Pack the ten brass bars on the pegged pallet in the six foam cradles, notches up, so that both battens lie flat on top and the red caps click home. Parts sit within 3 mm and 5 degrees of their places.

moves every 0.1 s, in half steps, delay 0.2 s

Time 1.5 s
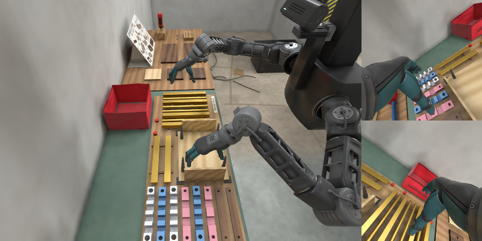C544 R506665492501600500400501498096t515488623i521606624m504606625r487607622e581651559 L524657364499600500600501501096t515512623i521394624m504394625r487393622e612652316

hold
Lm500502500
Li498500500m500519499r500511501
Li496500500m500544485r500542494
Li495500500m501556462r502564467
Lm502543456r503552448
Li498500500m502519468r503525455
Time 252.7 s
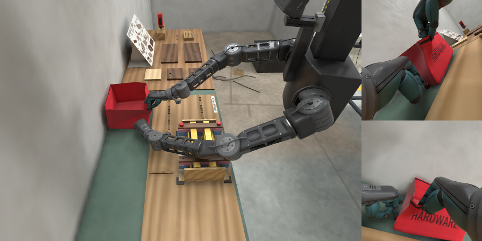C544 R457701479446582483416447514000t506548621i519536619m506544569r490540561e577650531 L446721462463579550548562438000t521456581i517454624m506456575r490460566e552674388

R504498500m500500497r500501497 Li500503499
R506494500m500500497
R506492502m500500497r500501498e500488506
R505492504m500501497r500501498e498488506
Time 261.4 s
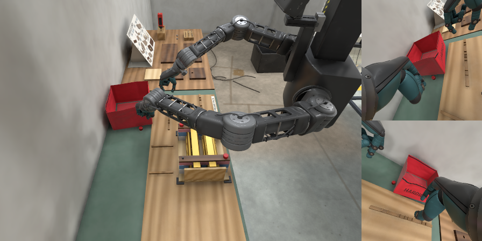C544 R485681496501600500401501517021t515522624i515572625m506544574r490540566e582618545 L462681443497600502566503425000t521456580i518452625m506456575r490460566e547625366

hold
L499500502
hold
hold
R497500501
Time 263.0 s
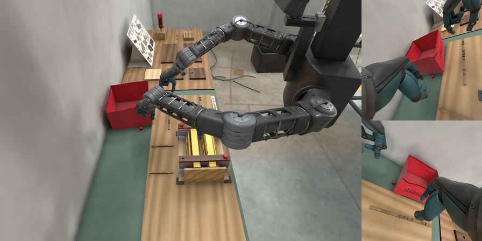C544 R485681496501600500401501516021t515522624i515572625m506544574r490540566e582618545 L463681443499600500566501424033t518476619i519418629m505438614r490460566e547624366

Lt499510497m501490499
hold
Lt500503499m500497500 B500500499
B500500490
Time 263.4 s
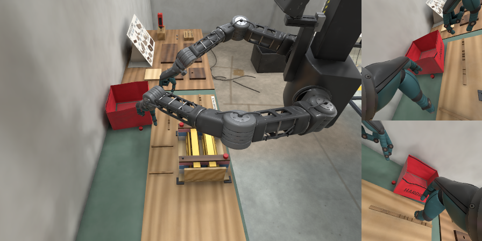C544 R485681496501600500401501516021t515522624i515572625m506544574r490540566e582618545 L463681443499600500566501424096t515510623i524395625m506396625r490460566e547624366

B500500473
B500500455
B500500444
B500500440
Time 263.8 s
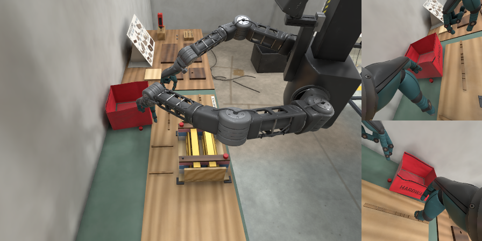C544 R487681501501600500402501520021t515522624i515572625m506544574r490540566e585618547 L463681449499600500563501422096t515513623i524394624m506394625r490460566e544624370

B500500444
B500500456
B500500473
hold
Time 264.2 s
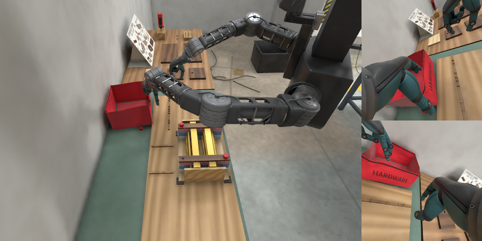C544 R498681529501600500407501536021t515522625i515572625m506544574r490540566e603618557 L465681481500600500549500413096t516513623i524394624m506394625r490460566e532624389

hold
hold
hold
hold
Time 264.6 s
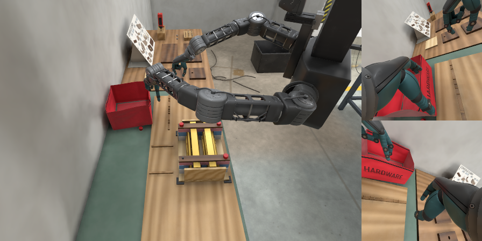C544 R502681535501600500409501541021t515522624i515572625m506544574r490540566e608618559 L467681490500600500544500410096t516513623i524394624m506394625r490460566e529624395

R500500500 L493500491503486499500t499485502i500509501m500510500
L486498480505472498500t499482502i500512501m500512500
L483498477505464498500i500513500m500512500
L483500477505462498500t500490500i500511500m500512500
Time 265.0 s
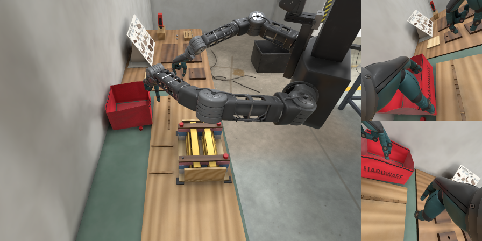C544 R502681535501600500409501541021t515522624i515572625m506544574r490540566e608618559 L466681488500600502551501414092t515506624i524400626m506399625r490460566e529624394

L482498478505462498500t500489500i500512500m500512500
L481498476505464498500t500487500i500513500m500512500e506478489
L481498476505464498500t500489500i500512500m500512500
L481500476505462498500t500491500i500512500m500512500
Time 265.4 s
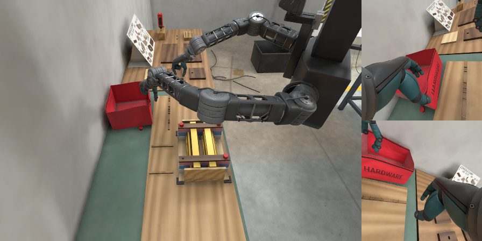C544 R502681535501600500409501541021t515522624i515572625m506544574r490540566e608618559 L462681484501600506573503431060t515490625i524415625m506414625r490460566e530621390

L483500477505462498500t500502500i500501500m500502500
L483498477505462498500t501494498i500504499m500503499r500500499
L483500477506462496500t500497500i500504500m500505500
L483502477506462496500i500505500m500505500
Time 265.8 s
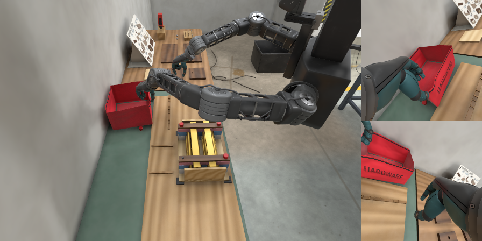C544 R502681535501600500409501541021t515522624i515572625m506544574r490540566e608618559 L458681478501599511589504454042t515482625i524425625m506424625r490460566e531617389

L483502477505464498500t500498500m500504500e502486505
L483502477505464498500t501492498i500504499m500503499e502488505
L483504477505462498500t500499500i500499500m500500501r500500501e497510501
L483508477505462498500t500494499i500503500m500502500r500500499e496518500
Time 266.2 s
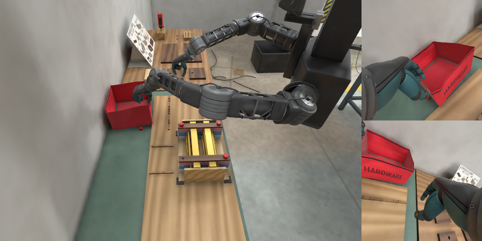C544 R502681535501600500409501541021t515522624i515572625m506544574r490540566e608618559 L455681474500599515597503477033t515478625i524430625m506429625r490460565e531615389

L485510477505464498500t499503501i500498501m500500501r500500501
L483512477505468498500
L475532469503480499500m500499500r500500501
L470556461
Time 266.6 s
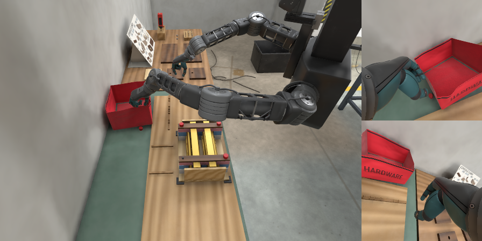C544 R502681535501600500409501541021t515522624i515572625m506544574r490540566e608618559 L451682469497598519600501508028t515474624i524431625m506431625r490460566e531617389

L479582471
L490600486e493538512
L497604497
L499594502
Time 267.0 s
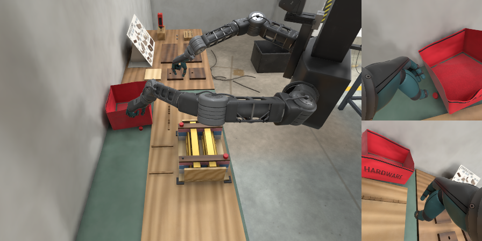C544 R502681535501600500409501541021t515522624i515572625m506544574r490540566e608618559 L445696462497598520599500514031t515476624i524430626m506430625r490460566e530623389

L500566500e496542511
L500536500e497532503
L501514498
hold
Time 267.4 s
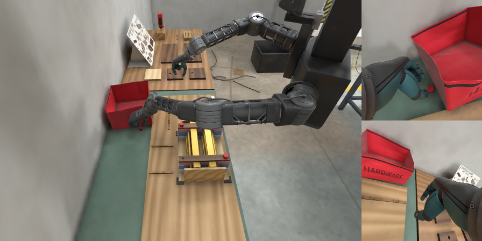C544 R502681535501600500409501541021t515522624i515572625m506544574r490540566e608618559 L445713462497598520599500514031t515476624i524430626m506430625r490460566e528632393

L500500500
hold
L499502502
L499510508
L498520512
L497526514
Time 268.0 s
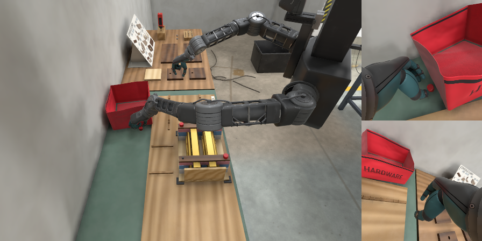C544 R502681535501600500409501541021t515522624i515572625m506544574r490540566e608618559 L445715462497598520599501514031t515476624i524430626m506430625r490460566e528634393

L498528512
L499524508
L500520504
L501512503
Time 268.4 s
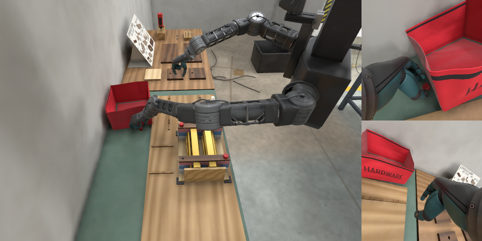C544 R502681535501600500409501541021t515522624i515572625m506544574r490540566e608618559 L445719465497598520599500514031t515476624i524430626m506430625r490460566e528637397

hold
hold
hold
Lt500494500i500506500m500505500
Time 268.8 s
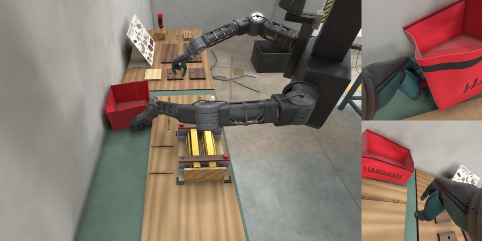C544 R502681535501600500409501541021t515522624i515572625m506544574r490540566e608618559 L445723466497598520599501514031t515476624i524430626m506430625r490460566e528639398

hold
Li500506500m500505500
Lt500495500i500506500m500505500
Lt500496500i500506500m500505500
Lt500496500i500507500m500505500
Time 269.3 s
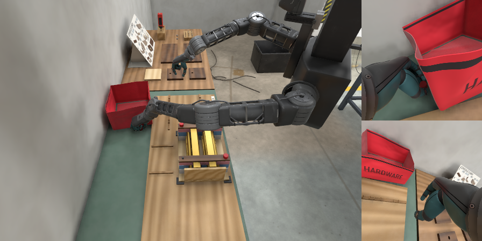C544 R502681535501600500409501541021t515522624i515572625m506544574r490540566e608618559 L445723466497598520599501514020t515470624i524436626m506435625r490460566e528639398

Lt500499499i500503499m500501499
L500500500t501489497i499506498m500504498r500500498
Lt503479493i498509496m500508496r500500497
Lt504472489i497513495m499511495
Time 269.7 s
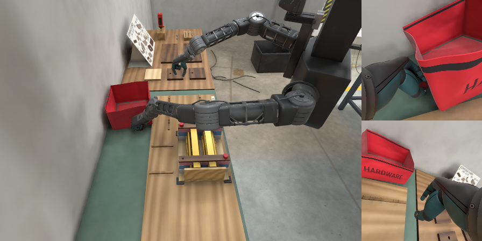C544 R502681535501600500409501541021t515522624i515572625m506544574r490540566e608618559 L445723466497598520599501514016t514470625i524440626m506439625r490460566e528639398

Lt504474490r500500497
L500492500i497514495m499512495r500500497
L500478500
L504460495500508500500t503475490r500500497
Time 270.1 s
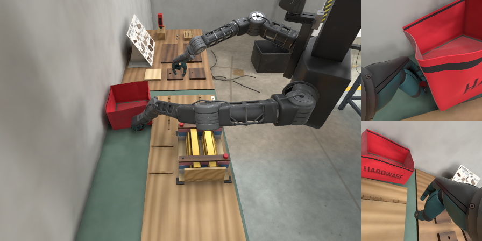C544 R502681535501600500409501541021t515522624i515572625m506544574r490540566e608618559 L445723466497598520599501514013t515467624i524440626m506439625r490460563e528639398

Re502500501 L509444486500524500500e502464454
L520444469500534500500r500499497
L534456455500536500500
L544470446501538498500
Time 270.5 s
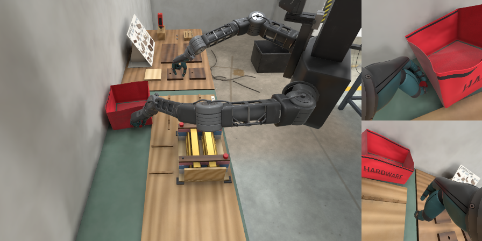C544 R502681535501600500409501541021t515522624i515572625m506544574r490540566e608618559 L446713464498598520600501503013t514467624i523440626m506439625r490460559e528634393

L546478445501538498500r500499498
L546480445500538500500
L547480443500538500500
L545478442501538498500r500499499e538498427
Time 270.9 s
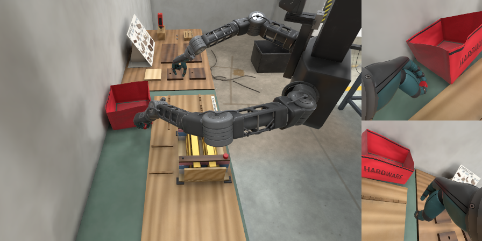C544 R502681535501600500409501541021t515522624i515572625m506544574r490540566e608618559 L456707452504598519597501475013t514467624i523440626m506439625r490458557e533630373

L545480442501538498500e540496434
L545480442501538498500
L547480443501538498500
L547480443498538499500
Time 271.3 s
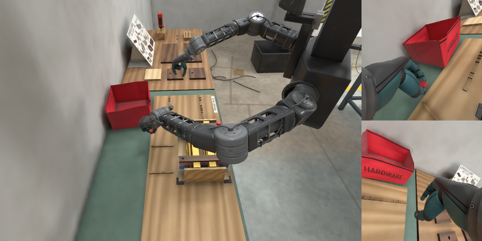C544 R502681535501600500409501541021t515522624i515572625m506544574r490540566e608618559 L466702439508598517586502449013t514467624i523440626m506439625r490457556e541629357

L547480443498538499500
L547480443501538498500
L548480441501540498500
L546480440499538497500
